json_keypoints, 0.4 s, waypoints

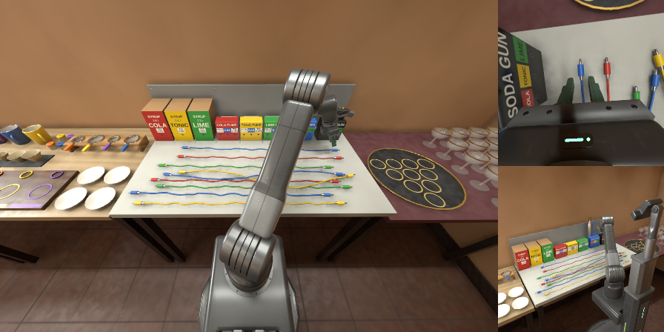R 608 -442 62, -1 -42 -91, -100 2 0, 27. Base. Head 0 46. Camera -88 -1 600, 70 0 -72, 0 -100 0
{"arm": {"points": [609.0, -391.1, 170.9, 631.7, -442.3, 62.2, 584.5, -441.5, 62.2]}, "base": [0.0, 0.0, 0.000], "head": [-0.003, 0.799]}

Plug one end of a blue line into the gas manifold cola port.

{"arm": {"points": [608.9, -414.8, 121.9, 630.8, -466.1, 13.1, 583.7, -464.7, 13.2]}, "base": [-0.2, 0.2, 0.000]}
